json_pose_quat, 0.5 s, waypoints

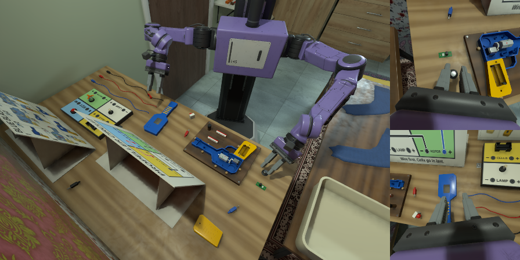R 441 -402 135, 61 -10 -79, -15 -99 0, 36. L 692 120 42, 43 -45 -78, -72 -69 0, 25. Base. Camera 1094 -91 707, -62 -11 -78, -19 98 1
{"right": {"position": [0.441, -0.402, 0.135], "rotation": [0.026, 0.943, -0.072, 0.325], "gripper": 0.036}, "left": {"position": [0.692, 0.120, 0.042], "rotation": [0.129, 0.869, -0.369, 0.302], "gripper": 0.025}, "base": [0.000, 0.000, 0.000]}

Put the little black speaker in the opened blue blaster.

{"left": {"position": [0.692, 0.119, 0.024], "rotation": [0.126, 0.870, -0.370, 0.300], "gripper": 0.024}}
